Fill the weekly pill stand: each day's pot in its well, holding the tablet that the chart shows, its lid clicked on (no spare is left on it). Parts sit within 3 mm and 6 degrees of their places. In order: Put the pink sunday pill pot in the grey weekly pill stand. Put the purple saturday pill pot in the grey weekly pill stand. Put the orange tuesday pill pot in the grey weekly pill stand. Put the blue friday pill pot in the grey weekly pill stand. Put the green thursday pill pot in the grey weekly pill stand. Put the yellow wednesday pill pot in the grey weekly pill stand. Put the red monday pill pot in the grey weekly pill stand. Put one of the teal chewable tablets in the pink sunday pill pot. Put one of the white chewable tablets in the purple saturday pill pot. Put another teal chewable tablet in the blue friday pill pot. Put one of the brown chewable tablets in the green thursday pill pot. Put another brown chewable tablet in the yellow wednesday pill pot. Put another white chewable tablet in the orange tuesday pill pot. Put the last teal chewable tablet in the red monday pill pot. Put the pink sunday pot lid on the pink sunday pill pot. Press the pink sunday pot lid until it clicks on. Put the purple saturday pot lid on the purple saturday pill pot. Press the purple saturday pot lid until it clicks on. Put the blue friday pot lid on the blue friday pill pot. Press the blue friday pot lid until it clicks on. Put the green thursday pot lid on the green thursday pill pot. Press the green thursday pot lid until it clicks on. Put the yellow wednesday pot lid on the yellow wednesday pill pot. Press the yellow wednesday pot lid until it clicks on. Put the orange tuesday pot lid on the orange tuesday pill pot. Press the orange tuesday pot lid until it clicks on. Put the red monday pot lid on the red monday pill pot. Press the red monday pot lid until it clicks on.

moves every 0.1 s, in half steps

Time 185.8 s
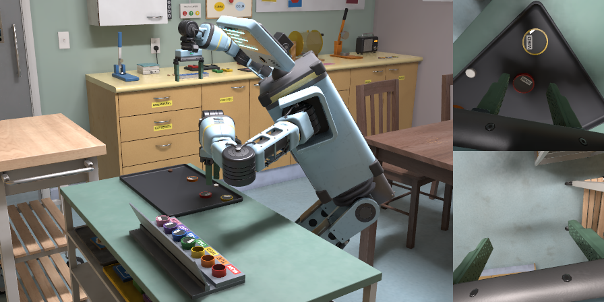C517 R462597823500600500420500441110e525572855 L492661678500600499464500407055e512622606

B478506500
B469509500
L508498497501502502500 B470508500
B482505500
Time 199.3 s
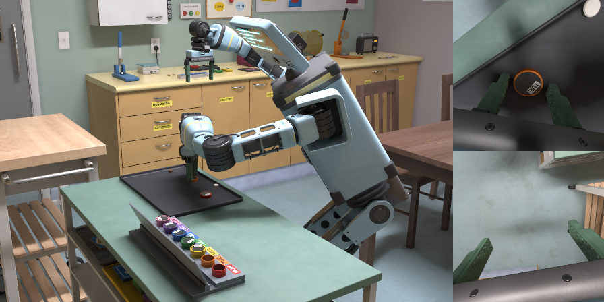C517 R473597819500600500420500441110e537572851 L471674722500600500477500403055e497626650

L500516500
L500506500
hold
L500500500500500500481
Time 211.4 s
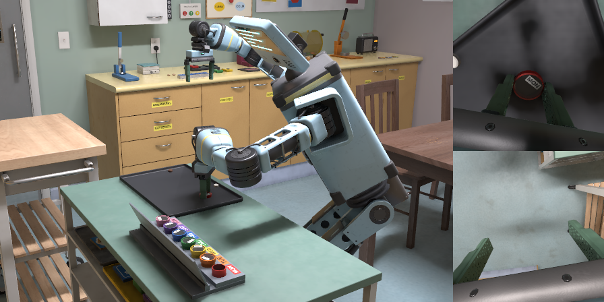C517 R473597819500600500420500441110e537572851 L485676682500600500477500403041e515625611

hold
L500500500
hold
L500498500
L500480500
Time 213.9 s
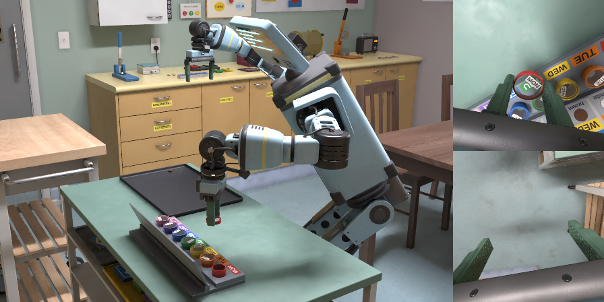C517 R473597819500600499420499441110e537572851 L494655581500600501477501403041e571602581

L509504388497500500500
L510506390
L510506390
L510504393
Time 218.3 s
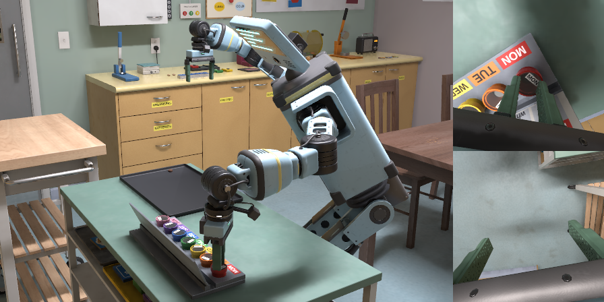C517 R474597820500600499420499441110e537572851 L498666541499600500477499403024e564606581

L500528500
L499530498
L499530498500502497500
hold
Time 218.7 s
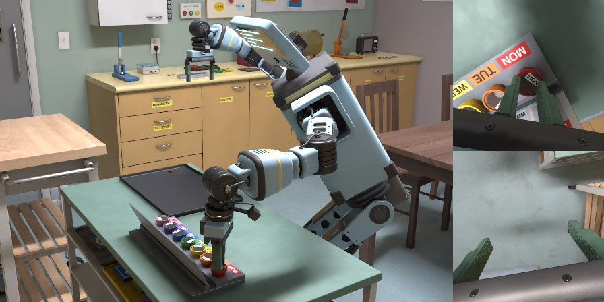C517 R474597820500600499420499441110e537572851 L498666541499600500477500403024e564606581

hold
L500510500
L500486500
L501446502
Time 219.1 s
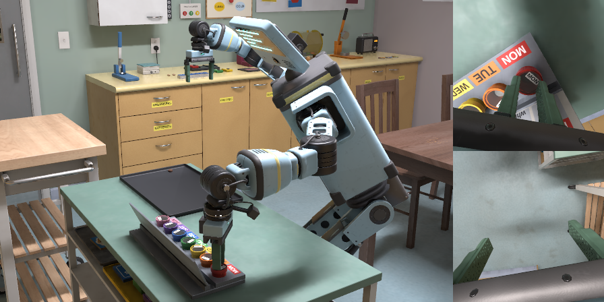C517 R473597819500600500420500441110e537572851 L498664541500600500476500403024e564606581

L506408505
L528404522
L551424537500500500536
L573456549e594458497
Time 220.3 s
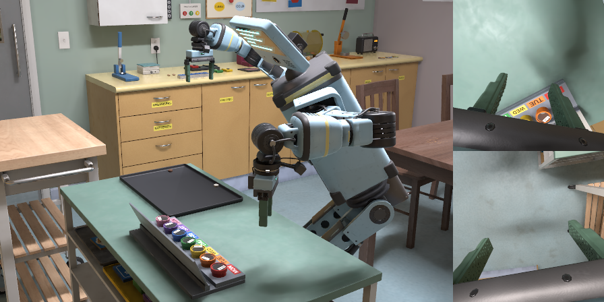C517 R473597819500600500420500441110e537572851 L528645564500600500476500403060e602590586

hold
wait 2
L502500499
hold
hold
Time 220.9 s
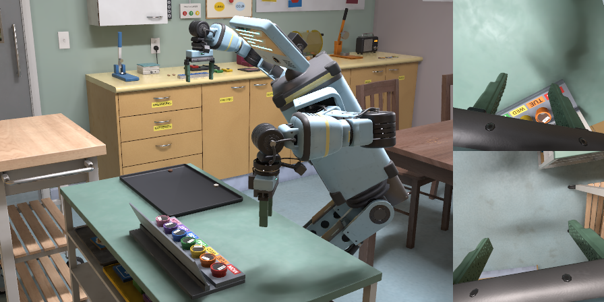C517 R473597819500600500420500441110e537572851 L528645563500600500476500403060e602590586

hold
hold
hold
hold
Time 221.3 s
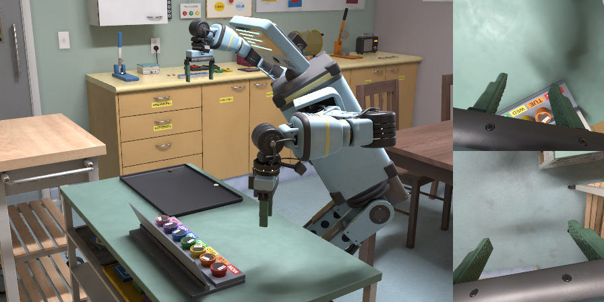C517 R473597819500600500420500441110e537572851 L528645563500600500476500403060e602590586

hold
hold
hold
hold
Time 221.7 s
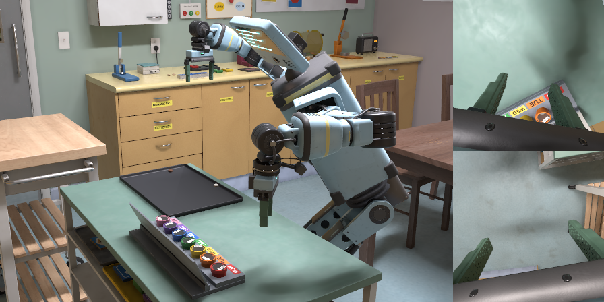C517 R473597819500600500420500441110e537572851 L528645563500600500476500403060e602590586

done
